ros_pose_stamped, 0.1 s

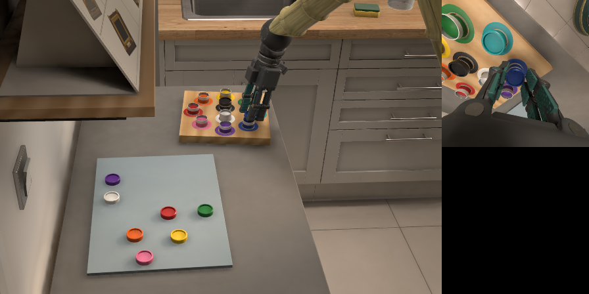R 487 -667 935, 24 2 -97, -8 100 0, 35. Camera 1083 715 1833, -28 -78 -56, -95 32 3
pose: {position: {x: 0.4875, y: -0.6673, z: 0.9354}, orientation: {x: -0.042, y: 0.992, z: 0.004, w: 0.120}}
gripper: {position: 0.0353}

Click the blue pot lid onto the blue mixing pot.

pose: {position: {x: 0.4930, y: -0.6687, z: 0.9277}, orientation: {x: -0.042, y: 0.992, z: 0.004, w: 0.117}}
gripper: {position: 0.0265}
